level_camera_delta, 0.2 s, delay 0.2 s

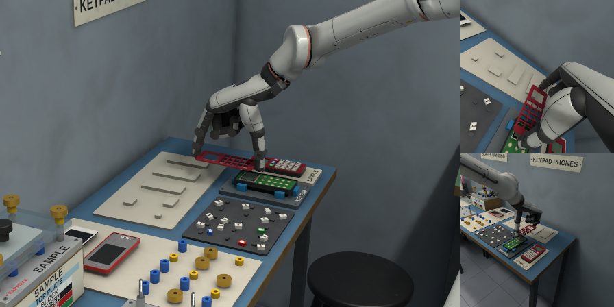R 23 634 1516, -3 100 1, -94 -4 34, 85, tips 22 -6 177, 21 139 178, 9 63 90, -14 59 81, -31 59 73. Base. Camera 705, 2 38 92, 100 -5 0

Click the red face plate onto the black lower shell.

R574510478499502498485t500509501i500492502m500501499r500501499l501500500 B500500500
